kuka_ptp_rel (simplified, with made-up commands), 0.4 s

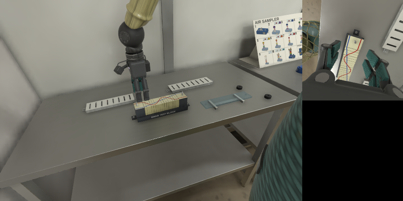R joints 152 -4 11 118 -3 -34 139, 637 -103 126, 0 0 -100, 82 -57 -1, 70. Torso joints 604. Base. Camera 232 259 457, 57 -59 -57, -76 -64 -10

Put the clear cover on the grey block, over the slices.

PTP_REL {A1 0.11, A2 -0.47, A3 -0.05, A4 -0.01, A5 0.07, A6 0.05, A7 0.17}
SET_base({forward 0.0, left 0.0, turn_left -0.08})
